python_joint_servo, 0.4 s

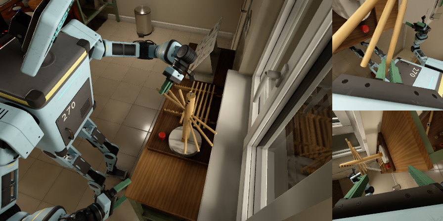R joints 4 41 5 115 -83 60 31, 404 -249 958, 42 83 -37, -17 -33 -93, 110. L joints 71 42 -41 89 116 -104 21, 435 196 1096, -39 -66 -65, -29 -58 76, 11. Torso joints 495. Base. Camera 642 -460 1815, -17 60 -78, 96 27 -1
right.servo_j([0.077, 0.715, 0.080, 2.016, -1.449, 1.044, 0.547])
right.gripper.move(0.110)
left.servo_j([1.239, 0.732, -0.712, 1.559, 2.025, -1.821, 0.375])
left.gripper.move(0.011)
torso.move(0.495)
base.move(0.000, 0.000, 0.000)

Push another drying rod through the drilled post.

right.servo_j([0.076, 0.714, 0.079, 2.014, -1.448, 1.044, 0.545])
left.servo_j([1.288, 0.664, -0.747, 1.452, 1.988, -1.817, 0.338])
left.gripper.move(0.000)
